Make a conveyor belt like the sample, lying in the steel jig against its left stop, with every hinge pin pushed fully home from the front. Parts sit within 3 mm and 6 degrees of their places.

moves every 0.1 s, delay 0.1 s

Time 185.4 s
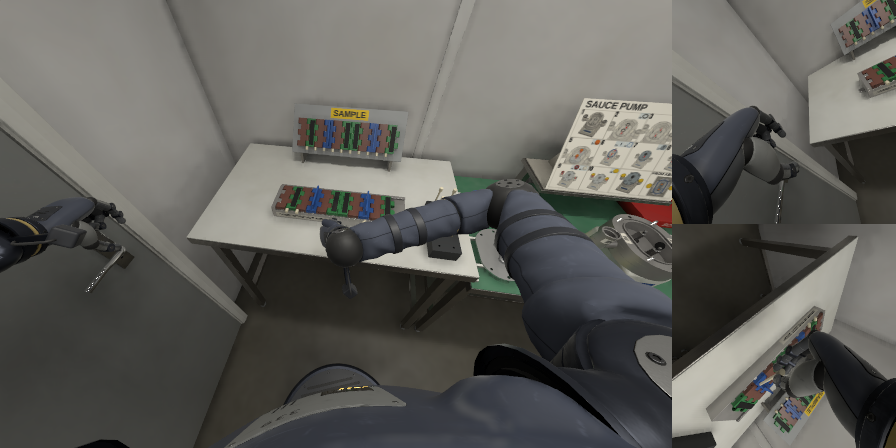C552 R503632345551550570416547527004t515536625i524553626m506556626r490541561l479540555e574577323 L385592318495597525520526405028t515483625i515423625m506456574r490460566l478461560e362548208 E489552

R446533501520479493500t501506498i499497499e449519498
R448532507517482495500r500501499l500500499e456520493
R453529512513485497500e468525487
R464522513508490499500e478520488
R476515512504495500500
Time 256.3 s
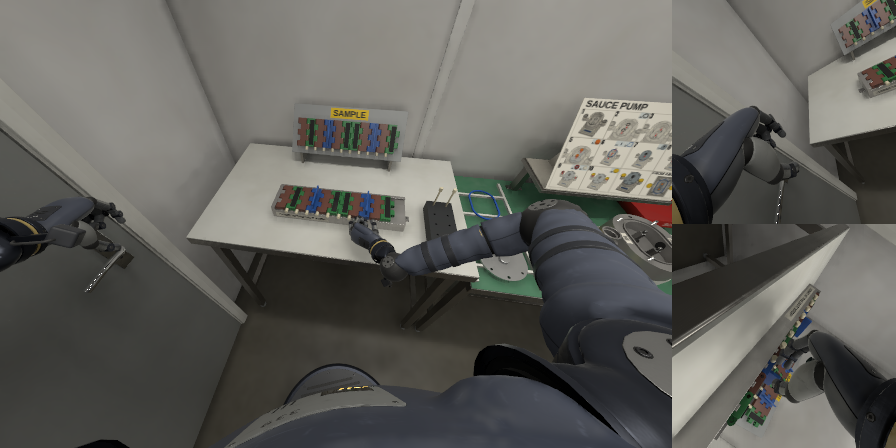C552 R523646369530525592405517526023t515528625i524566625m506566625r490540566l479539559e594579314 L385592318495597525520526405028t515483625i515423625m506456574r490460566l478461560e361548208 E489552

R512484503479525510500e500482507
R515484506480525512500
R518484508480526514500
R521483510482526516500
R524483512484526517500
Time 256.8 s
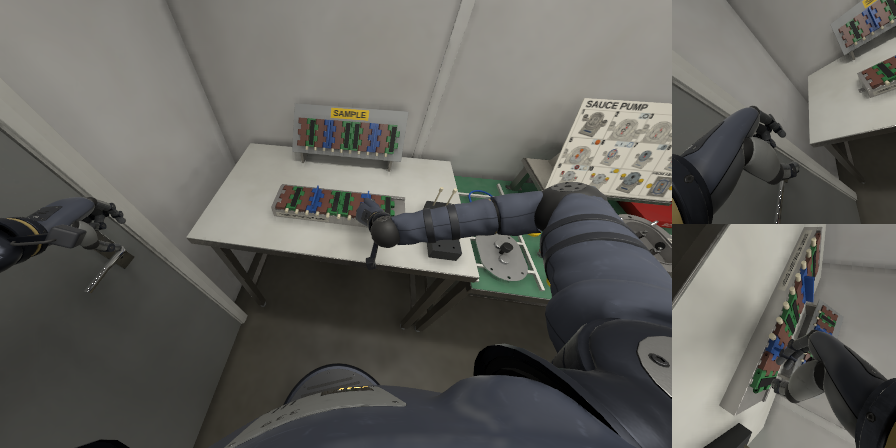C552 R532639370555563555422514561022t515528625i524565625m506566625r490540566l479539559e596570315 L385592318495597525520526405028t515483625i515423625m506456574r490460566l478461560e362548207 E489552

R527483514485525519500
R530484516487525520500e517484491
R533483518489525521500
R535483519491525522500
R539484520494526523500
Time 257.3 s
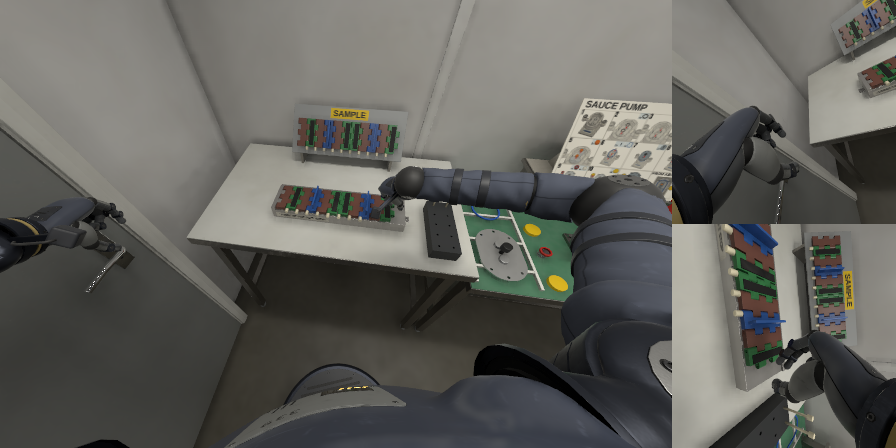C552 R547631377541590512453510588022t515528625i524565625m506566625r490540566l479539559e604563311 L385593318495597525520526405028t515483625i515423625m506456574r490460566l478461560e362548207 E489552

R543485521496526523500
R548486522498525523500
R551486523501525523500
R553490522503523522500
R552494519504520519500e514496483
